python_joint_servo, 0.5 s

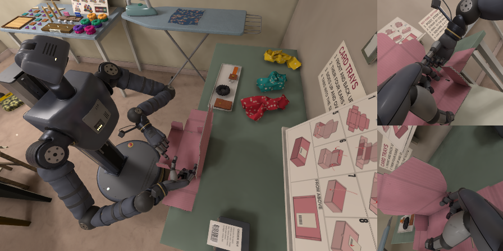R joints 22 29 -14 110 74 -54 75, 550 -80 889, 0 100 -3, 93 -1 -37, 53, tips 15 -1 124, 17 91 126, 6 43 74, -10 41 66, -22 39 60. L joints 52 24 -71 137 7 -86 55, 422 -43 845, 42 -19 -89, -74 50 -45, 50, tips 14 -3 124, 15 -91 125, 6 -44 74, -10 -41 66, -22 -39 60. Torso joints 533. Base. Camera 678 -343 1605, -19 53 -83, 96 26 -6
right.servo_j([0.389, 0.500, -0.246, 1.913, 1.299, -0.937, 1.306])
right.gripper.move(0.053)
right.move_thumb(0.015, -0.001, 0.124)
right.move_index(0.017, 0.091, 0.126)
right.move_middle(0.006, 0.043, 0.074)
right.move_ring(-0.010, 0.041, 0.066)
right.move_little(-0.022, 0.039, 0.060)
left.servo_j([0.901, 0.411, -1.240, 2.391, 0.123, -1.506, 0.959])
left.gripper.move(0.050)
left.move_thumb(0.014, -0.003, 0.124)
left.move_index(0.015, -0.091, 0.125)
left.move_middle(0.006, -0.044, 0.074)
left.move_ring(-0.010, -0.041, 0.066)
left.move_little(-0.022, -0.039, 0.060)
torso.move(0.533)
base.move(0.000, 0.000, 0.000)

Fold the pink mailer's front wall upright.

right.servo_j([0.386, 0.496, -0.257, 1.869, 1.312, -0.960, 1.317])
right.gripper.move(0.064)
right.move_index(-0.002, 0.110, 0.116)
right.move_middle(0.006, 0.043, 0.073)
right.move_little(-0.021, 0.040, 0.059)
left.servo_j([0.863, 0.394, -1.402, 2.343, -0.207, -1.510, 0.974])
left.gripper.move(0.042)
left.move_thumb(0.015, -0.010, 0.124)
left.move_index(0.015, -0.082, 0.125)
left.move_middle(0.006, -0.044, 0.073)
left.move_ring(-0.010, -0.041, 0.065)
left.move_little(-0.021, -0.039, 0.059)
